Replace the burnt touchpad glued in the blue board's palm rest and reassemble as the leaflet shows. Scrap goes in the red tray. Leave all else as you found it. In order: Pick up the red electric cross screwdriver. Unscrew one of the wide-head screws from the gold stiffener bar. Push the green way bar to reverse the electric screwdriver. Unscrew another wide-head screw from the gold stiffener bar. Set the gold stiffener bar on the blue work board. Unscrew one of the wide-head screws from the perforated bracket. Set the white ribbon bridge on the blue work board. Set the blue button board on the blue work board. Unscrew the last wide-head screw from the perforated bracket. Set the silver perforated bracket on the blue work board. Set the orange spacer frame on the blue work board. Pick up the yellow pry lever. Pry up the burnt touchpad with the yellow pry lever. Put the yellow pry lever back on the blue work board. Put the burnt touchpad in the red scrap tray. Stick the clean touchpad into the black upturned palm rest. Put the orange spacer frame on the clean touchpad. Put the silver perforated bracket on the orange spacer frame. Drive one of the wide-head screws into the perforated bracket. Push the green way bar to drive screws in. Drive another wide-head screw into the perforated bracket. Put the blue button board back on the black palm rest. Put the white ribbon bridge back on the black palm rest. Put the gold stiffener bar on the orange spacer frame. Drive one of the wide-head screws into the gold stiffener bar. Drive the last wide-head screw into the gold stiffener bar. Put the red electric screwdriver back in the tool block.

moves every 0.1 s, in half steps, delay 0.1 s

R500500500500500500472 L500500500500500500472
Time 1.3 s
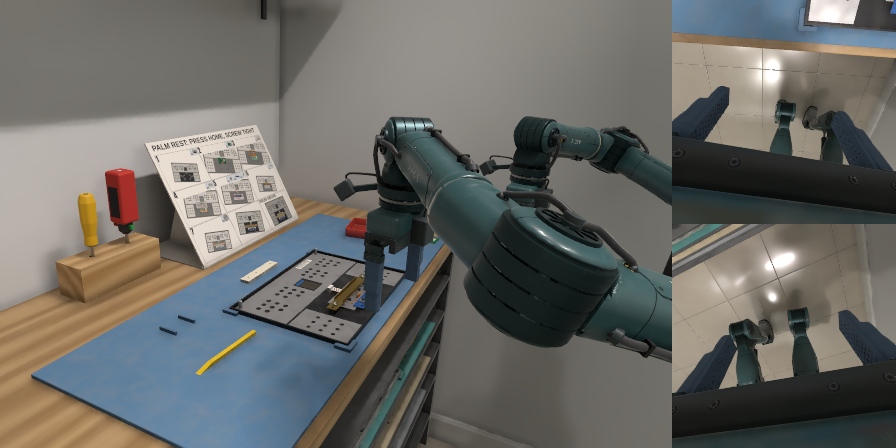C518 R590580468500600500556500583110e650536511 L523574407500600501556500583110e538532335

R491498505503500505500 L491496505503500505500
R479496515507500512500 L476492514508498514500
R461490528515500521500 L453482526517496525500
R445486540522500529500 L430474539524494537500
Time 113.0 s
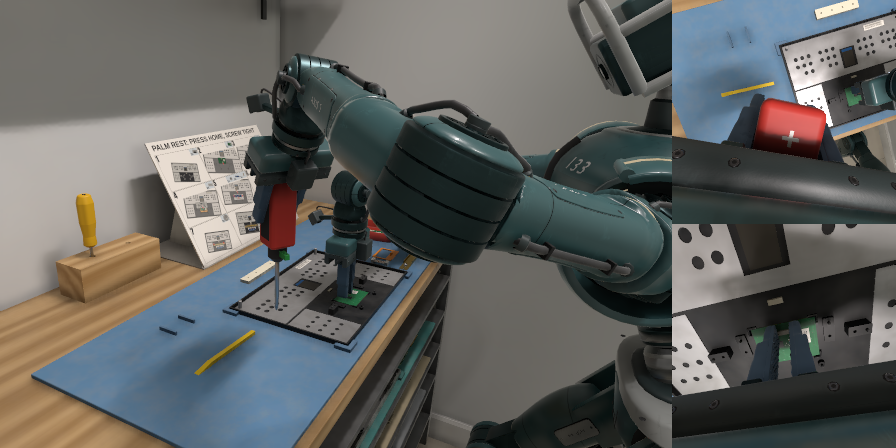C518 R509608466500600500541500591013e565553516 L478552421474589536581500558042e519516333

R500508500
hold
R500504500
R500498500500500500511
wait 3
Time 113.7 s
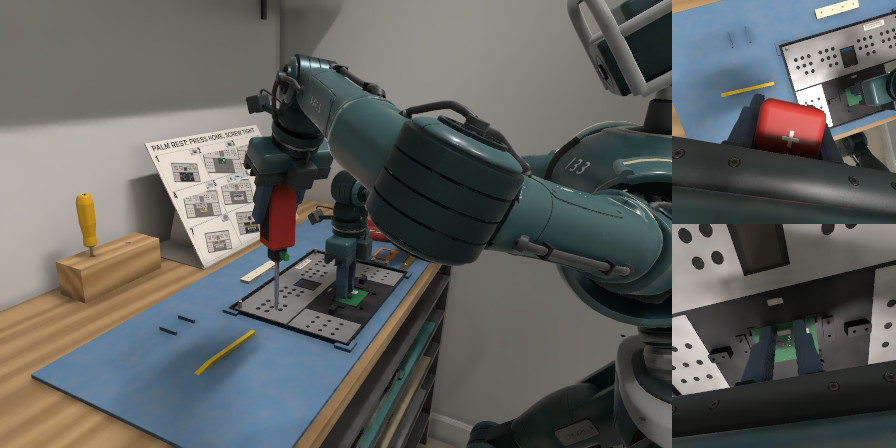C518 R508608466500600500541500591024e565552516 L478552421474590536581500558042e518517333

hold
hold
R502482499
R504464502500500500503
R511450522
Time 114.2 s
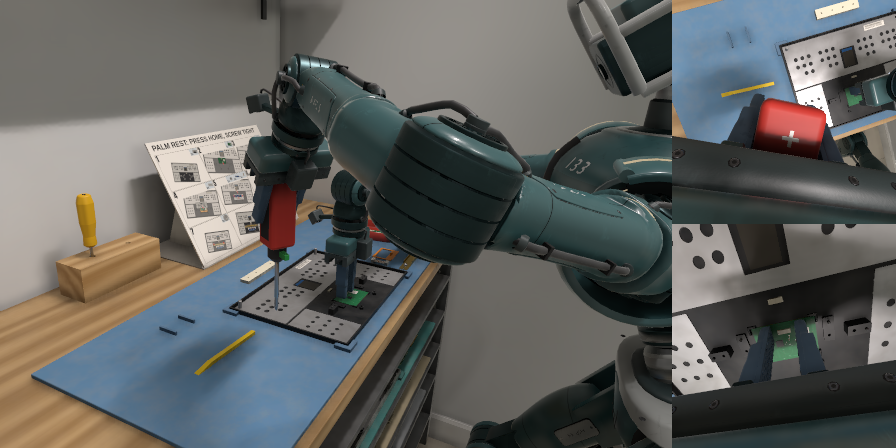C518 R509607466500600500541500591024e565552516 L478552421474590536581500558042e519517333

R522450545
R539466574
R552486595
R555496605
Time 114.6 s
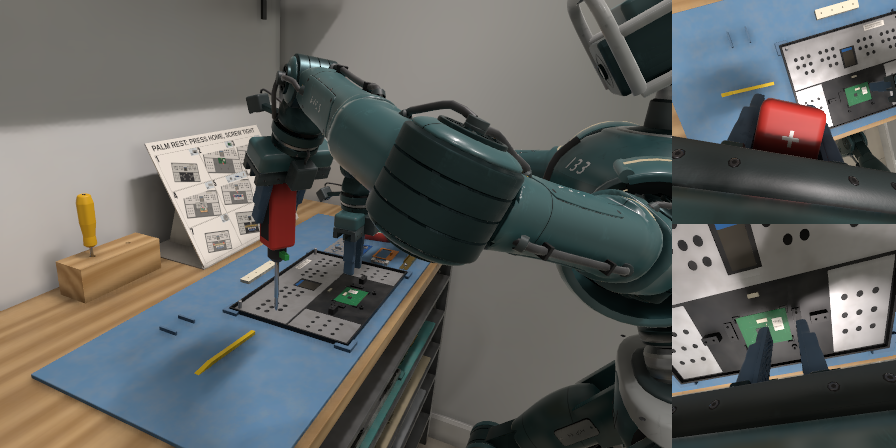C518 R513598475499600500541500591027e571547524 L478552421474589536581500558042e518517333

R555498605
R555498605
R557498604
R556498602
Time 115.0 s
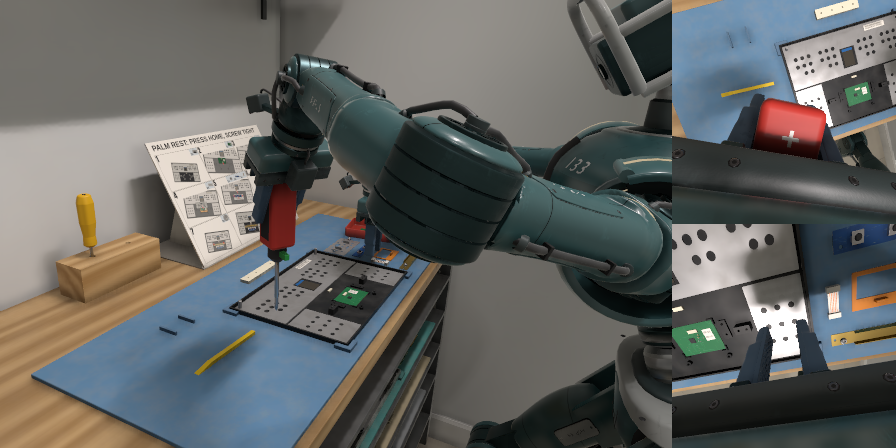C518 R525597498499600500541500591027e588547539 L478552421474589536581500558042e519517333

R553500597
R541506578
R528512551
R514518527
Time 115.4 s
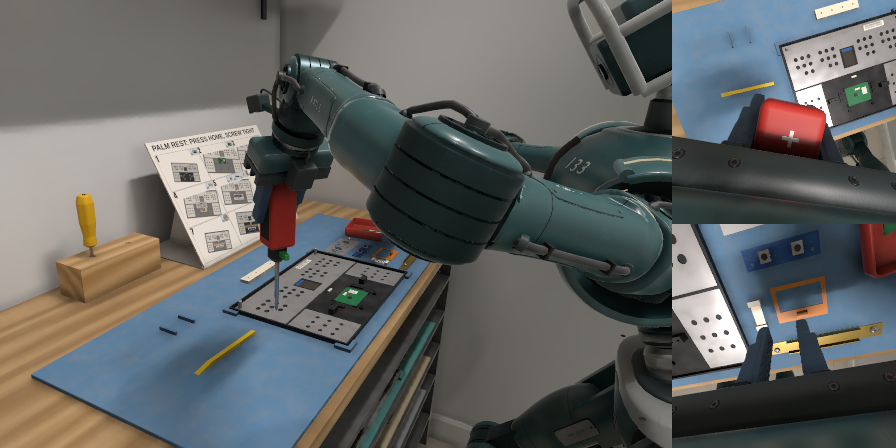C518 R536598519499600500541500591027e607546548 L478552421474590536581500558042e519517333

R504518511
R500512500
R499504498
hold
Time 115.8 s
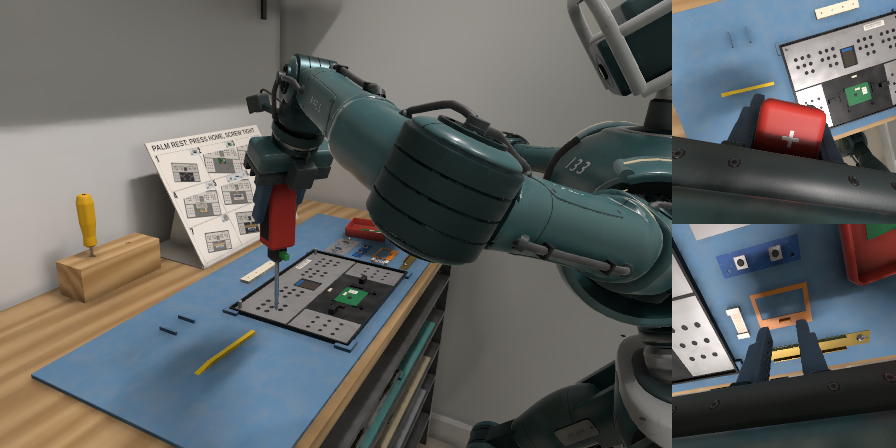C518 R537601521500600500541500591027e607547548 L478552421474590536581500558042e519517333

hold
R501514502
R503526501
R504532502
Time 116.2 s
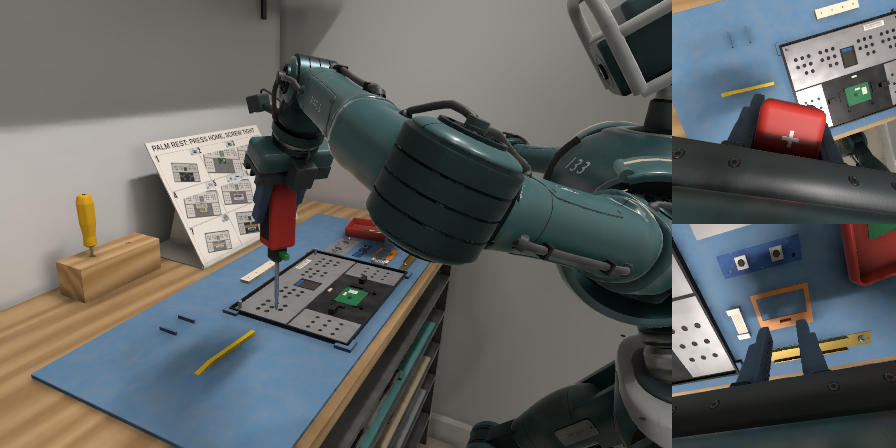C518 R537602521500600500541500591027e607548548 L478552421474590536581500558042e519517333

R503530501498500501500
R500524500
R500516500500500500473
R500508500
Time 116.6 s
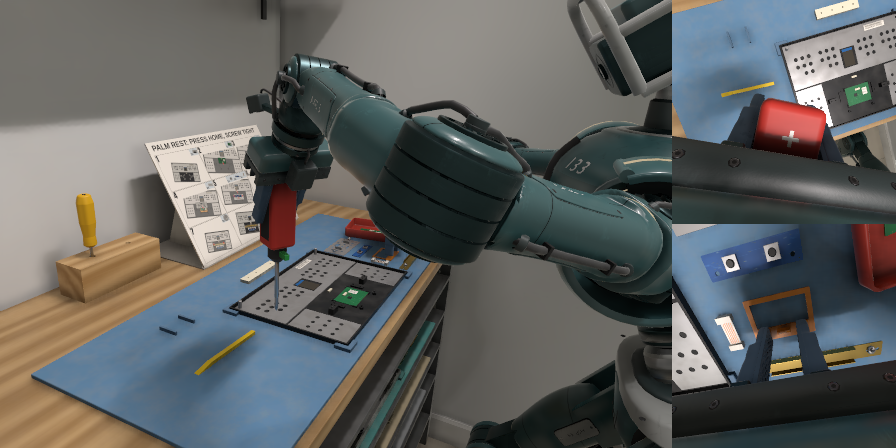C518 R537608522500600499541501591027e608550548 L478552421474590536581500558042e519517333

hold
hold
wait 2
R500496500
R500484500
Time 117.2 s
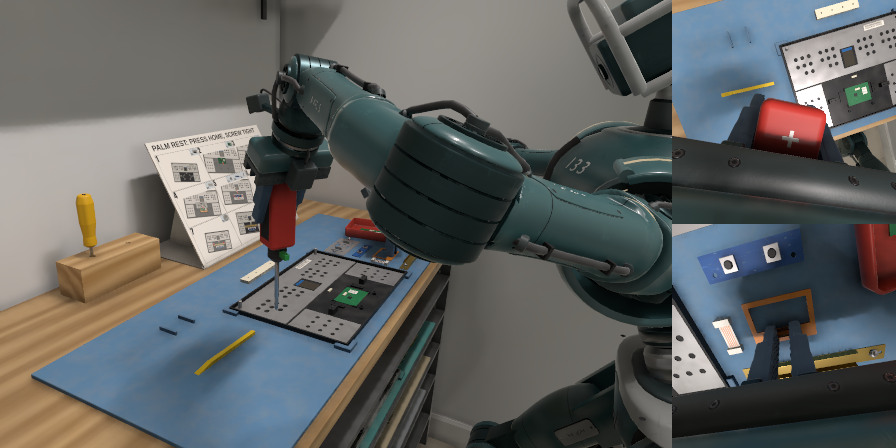C518 R537609522500600500541500591013e608550548 L478552421474590536581500558042e519517333

R498466497
R492450479
R483446456e467478492
R472462426e442484481
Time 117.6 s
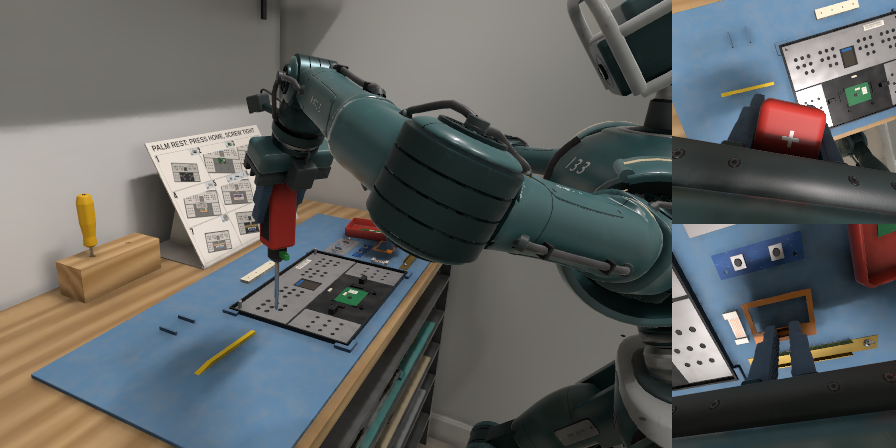C518 R537602520499600500541501591013e607548548 L478552421474590536581500558042e519517333

R461486402e427496471
R457498388
R456498387
R456498387
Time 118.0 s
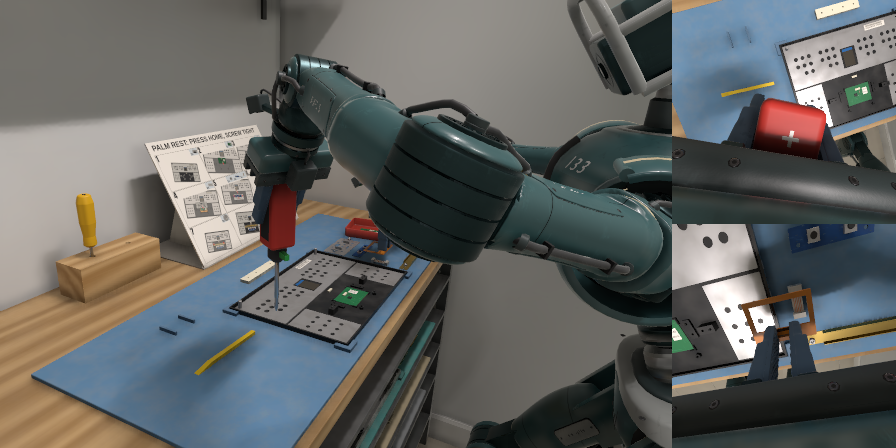C518 R529598501500600500541500591013e592547542 L477552421474590536581500558042e518516333

R455498389
R456498391
R459498396
R469504416
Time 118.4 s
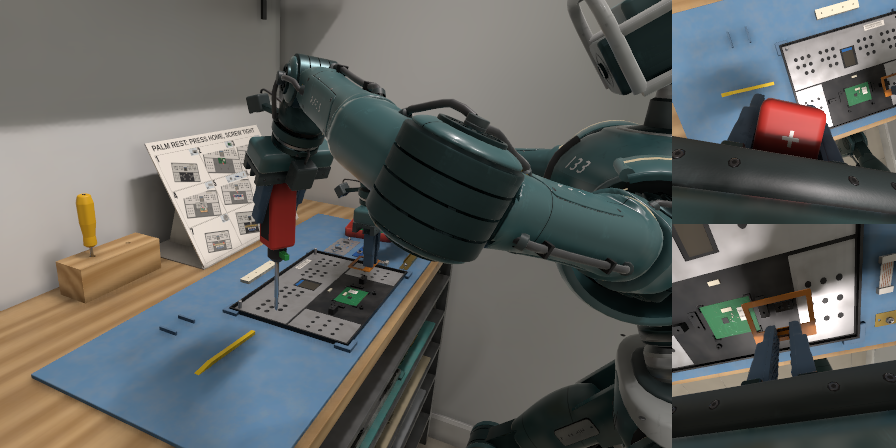C518 R519597473500600500541500591013e571547524 L478552421474590536581500558042e518516333

R480512442
R490518471
R497518490
R499512498
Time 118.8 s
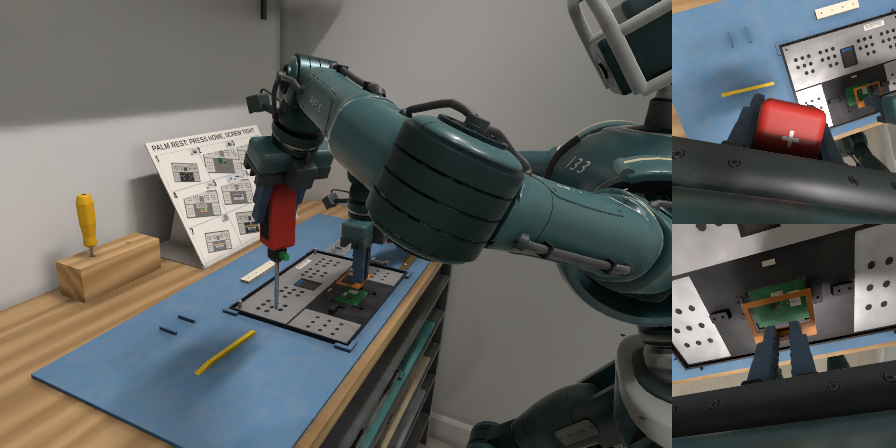C518 R515599463500600500541500591013e567548518 L478552421474590536581500558042e518516333

hold
hold
hold
R499514503
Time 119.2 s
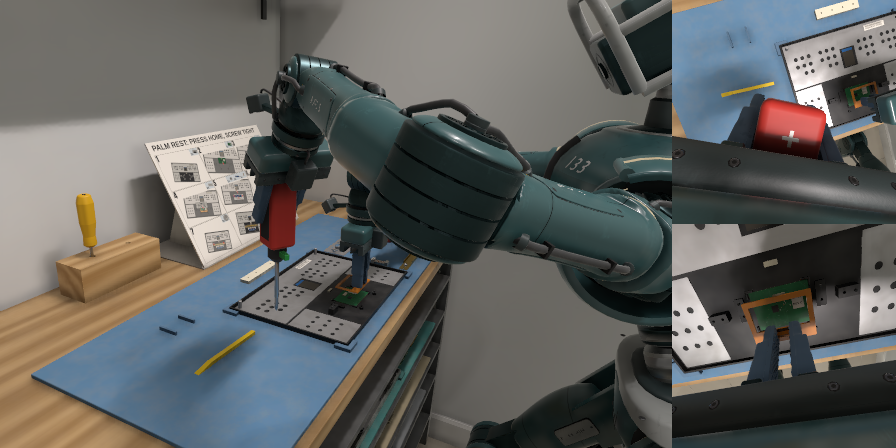C518 R515601463500600500541501591013e567549518 L478552421474590536581500558042e518516333

R498526504
R498528504
R498524501
R500518500
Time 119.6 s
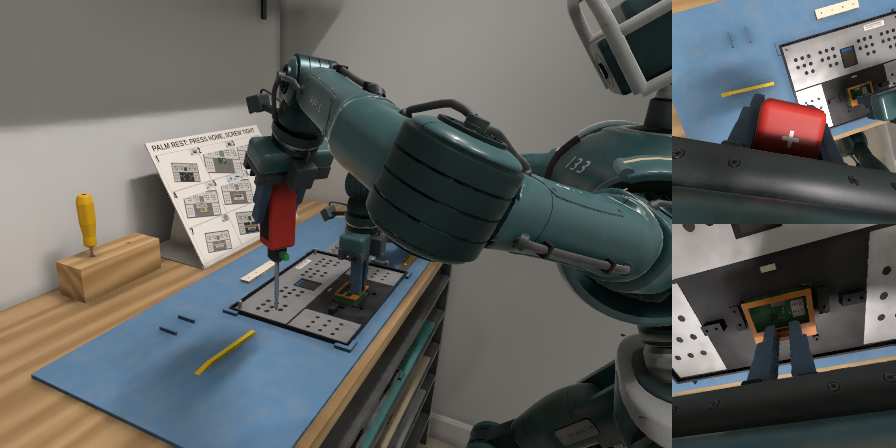C518 R515606463500600500541500591013e567552518 L478552421474590536581500558042e518516333

R500514500500500500513
R500508500
hold
hold
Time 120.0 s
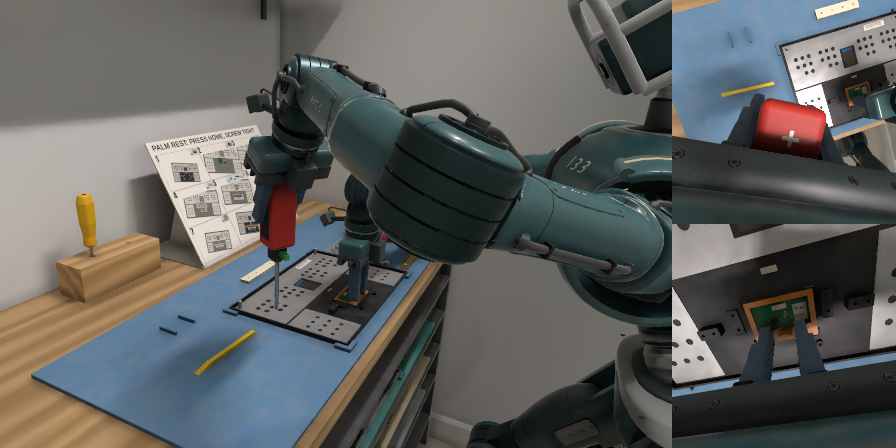C518 R515608463500600499541501591025e567552518 L478552421474589536581500558042e519516333

hold
hold
R502484503
R502464508500500500533
R498450532
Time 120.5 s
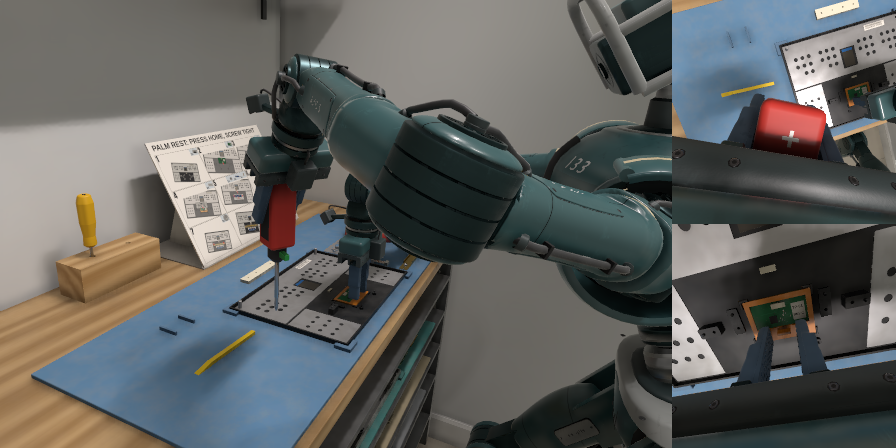C518 R515606463500600499541501591027e567552518 L478552421474590536581500558042e518516333

R493452562
R490470597
R489486618
R490498624
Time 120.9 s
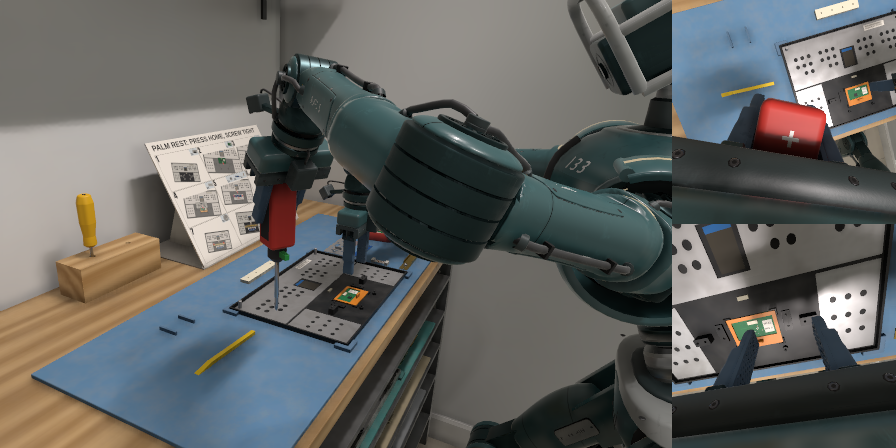C518 R512597482500600499541501591058e573547527 L478552421474589536581500558042e519516333

R488498625
R487498626
R487498626
R488498625
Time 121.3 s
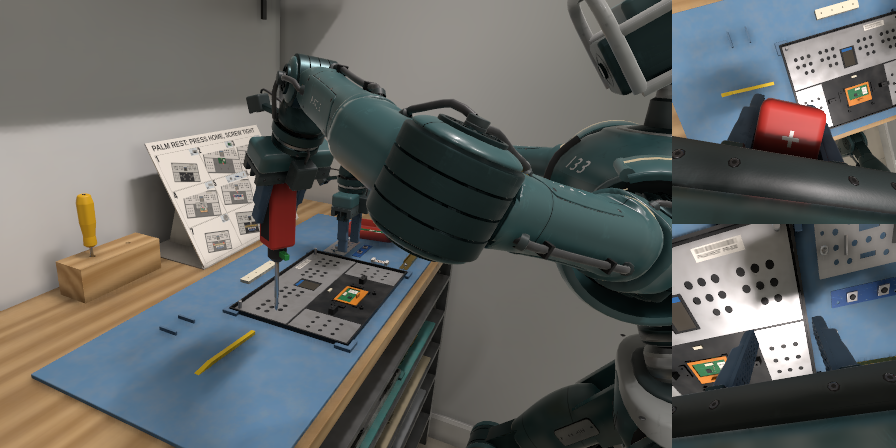C518 R509597510500600499541501591058e581545534 L478552421474590536581500558042e518516333

R489498618500500500500
R490504597
R493512571
R496518537
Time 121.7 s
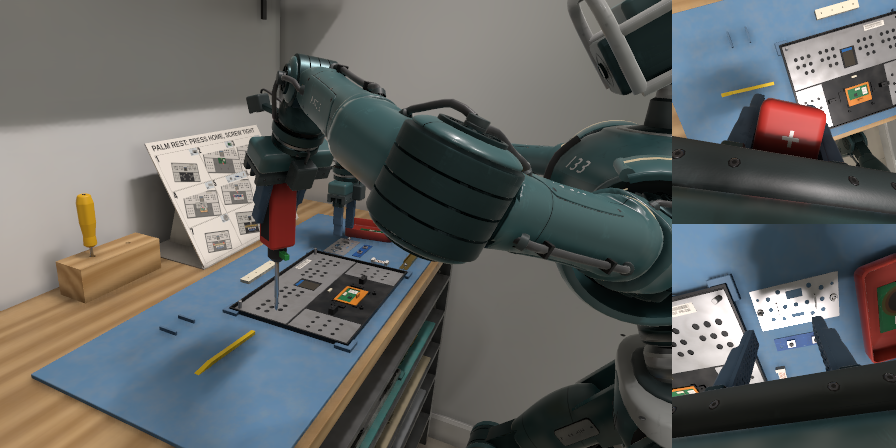C518 R507598531500600499541501591058e582545535 L478552421474590536581500558042e518516333

R498520513
hold
R500504500
hold
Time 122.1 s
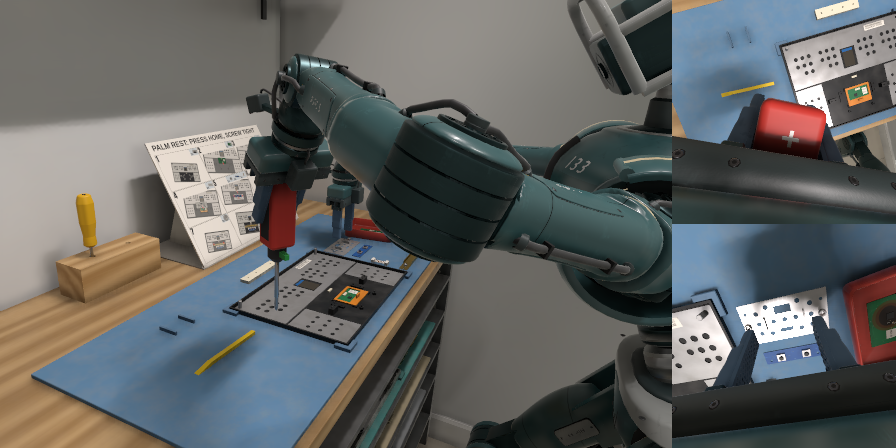C518 R507601532500600499541501591058e582546535 L478552421474590536581500558042e518516333

hold
R502512499
R502526499
R503532501
R501530502
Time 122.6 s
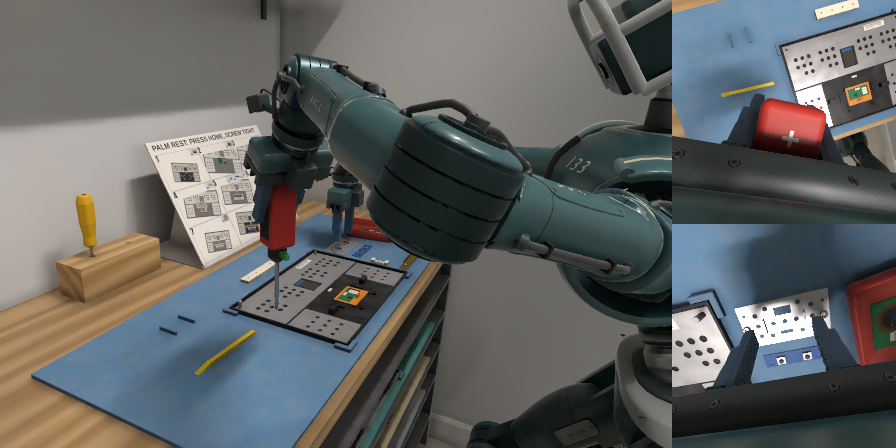C518 R507605532500600499541501591058e582548535 L478552421474590536581500558042e518516333

R500522500
R501516497500500500460
R502508499502500499460
R500502500500500500460
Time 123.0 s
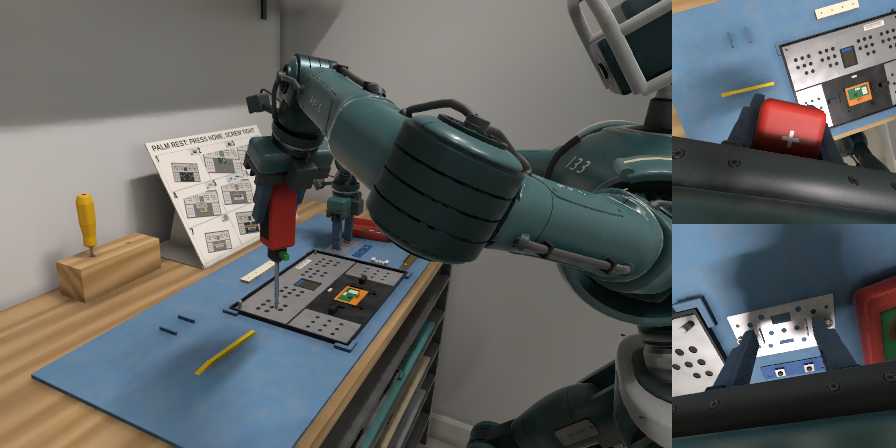C518 R507609532500600499541501591050e582549535 L478552421474590536581500558042e518516333

R500500500500500500490
R500498500500500500490
R500482500500500500490
R500464496
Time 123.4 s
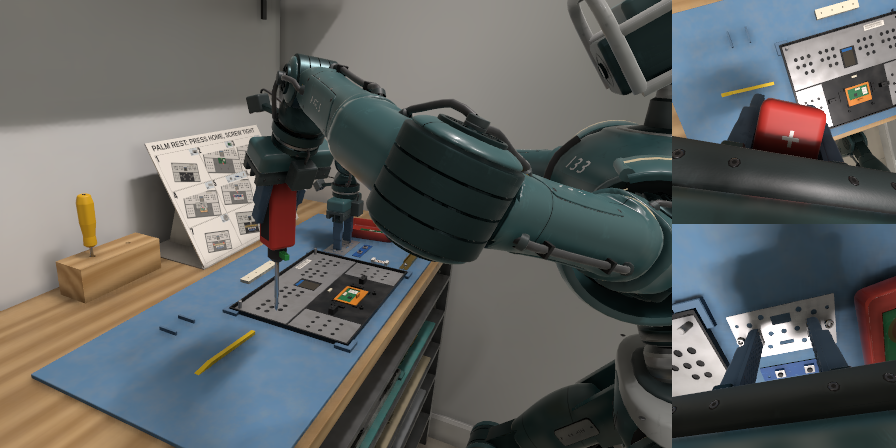C518 R507609532500600500541500591049e582549535 L478552421474590536581500558042e518516333

R501448474
R503444447
R505460411
R507486387
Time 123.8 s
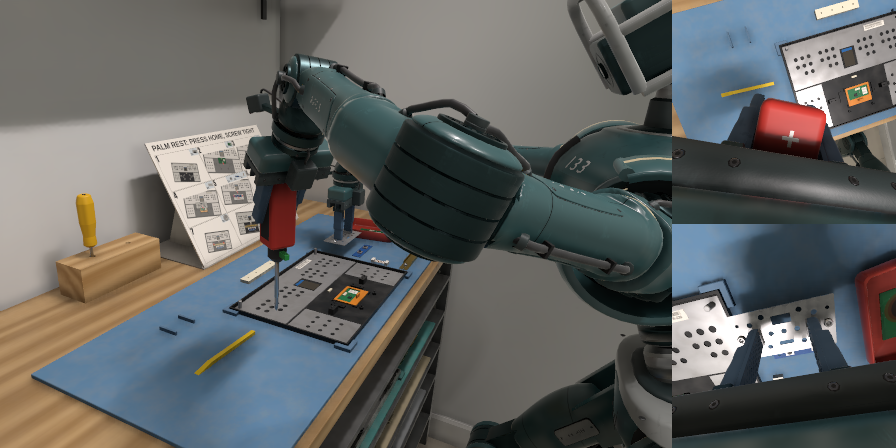C518 R507598524500600500541500591048e582545535 L478552421474590536581500558042e518516333

R506498373
R506500373
R506498373
R506498373
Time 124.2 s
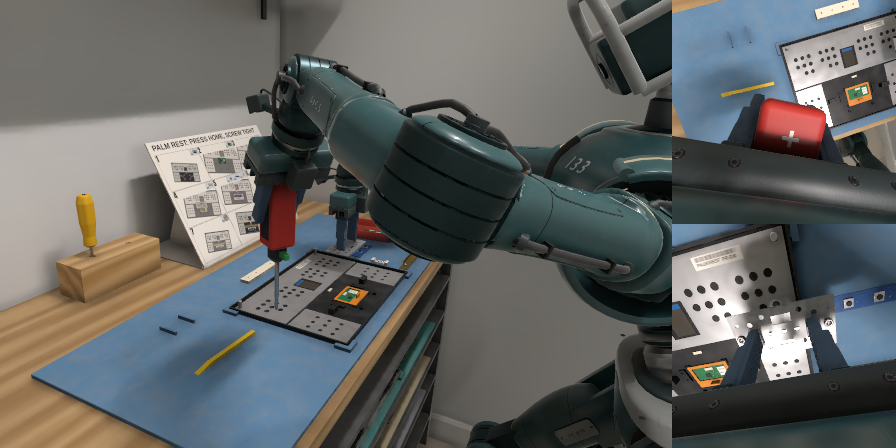C518 R509597498500600500541500591048e576546530 L478552421474590536581500558042e518516333

R507498375
R508500379500500500500
R506506401
R504512428
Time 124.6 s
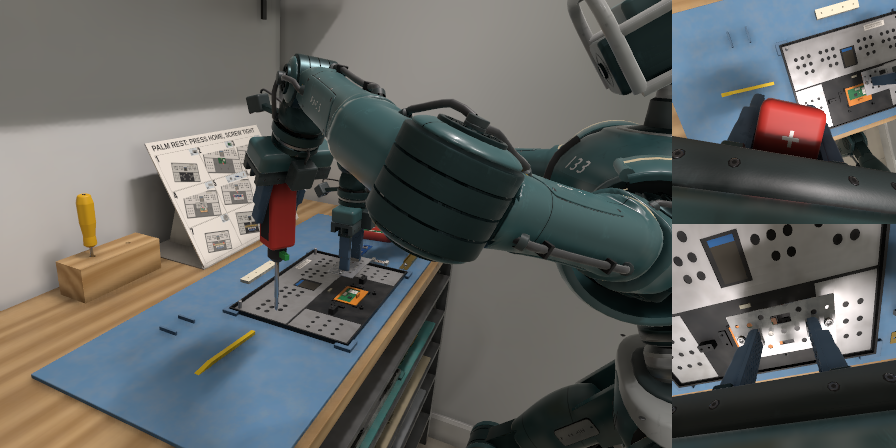C518 R511597474500600500541500591048e569546522 L478552421474590536581500558042e518516333

R503516461
R501518486
R500512500
R501504502
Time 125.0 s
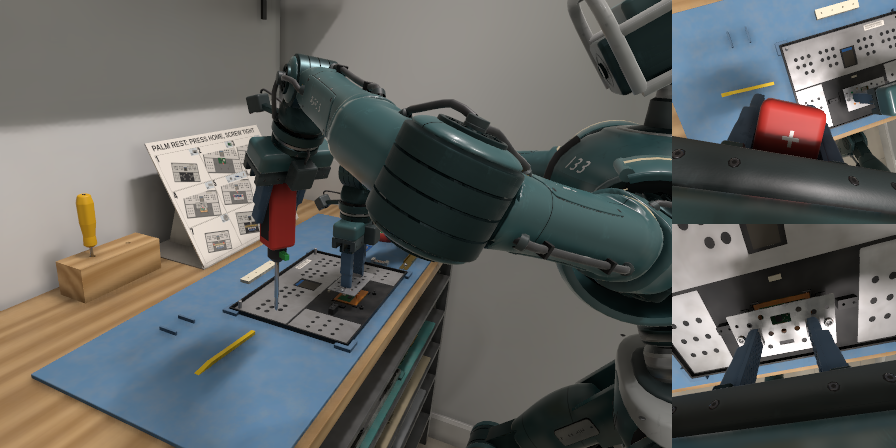C518 R512601464500600499541500591048e566549517 L478552421474590536581500558042e518516333

hold
hold
hold
R498512501
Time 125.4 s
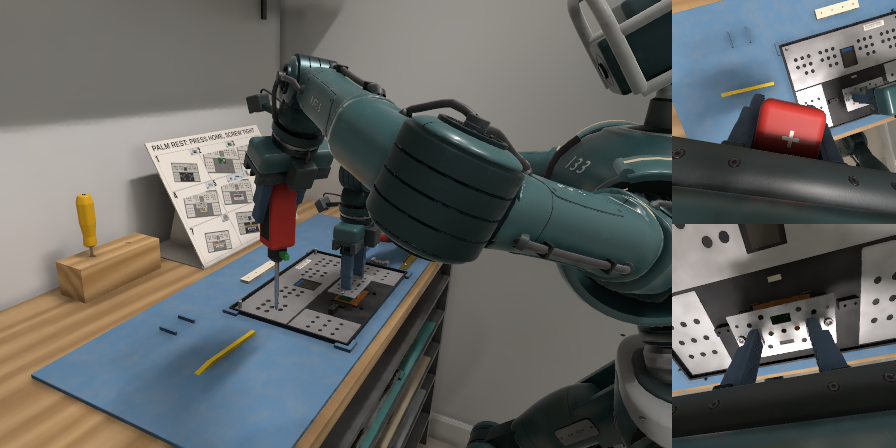C518 R512601464500600499541500591048e566549517 L478552421474590536581500558042e518516333

R499524503
R501526502
R501522502
R500516500
